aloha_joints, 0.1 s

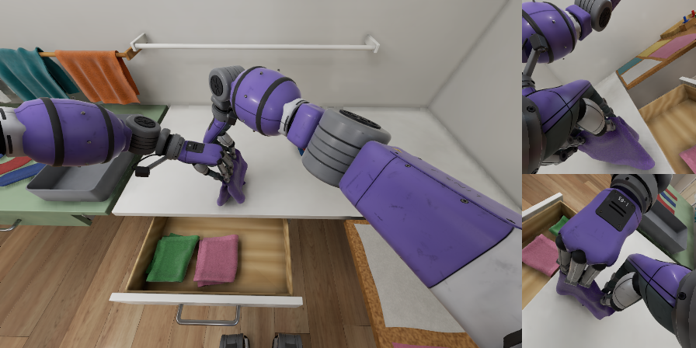R joints 93 -9 -71 40 -106 79 135, 546 98 930, 0 -36 -93, 0 93 -36, 1, tips 17 35 125, 21 51 126, 4 49 127, -12 47 121. L joints 112 48 -125 90 -8 41 73, 462 101 930, 0 -37 -93, 0 93 -37, 0, tips 13 -37 124, 21 -52 126, 2 -50 127, -12 -47 122. Torso joints 474. Base. Head 0 52. Camera 141 0 1356, 62 0 -78, 0 -100 0
[1.962, 0.831, -2.186, 1.567, -0.145, 0.711, 1.270, 0.00, 0.013, -0.037, 0.124, 0.021, -0.052, 0.126, 0.002, -0.050, 0.127, -0.012, -0.047, 0.122, 1.632, -0.149, -1.242, 0.706, -1.849, 1.380, 2.361, 0.01, 0.017, 0.035, 0.125, 0.021, 0.051, 0.126, 0.004, 0.049, 0.127, -0.012, 0.047, 0.121, 0.474, 0.000, 0.000, 0.000, 0.000, 0.902]

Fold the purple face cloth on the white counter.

[1.916, 0.846, -2.145, 1.549, -0.112, 0.736, 1.226, 0.00, 0.020, -0.077, 0.103, 0.019, -0.027, 0.114, 0.005, -0.035, 0.119, -0.012, -0.047, 0.122, 1.668, -0.169, -1.327, 0.664, -1.784, 1.367, 2.362, 0.00, 0.020, 0.075, 0.103, 0.018, 0.025, 0.112, 0.006, 0.036, 0.119, -0.012, 0.047, 0.121, 0.474, 0.000, 0.000, 0.000, 0.000, 0.903]
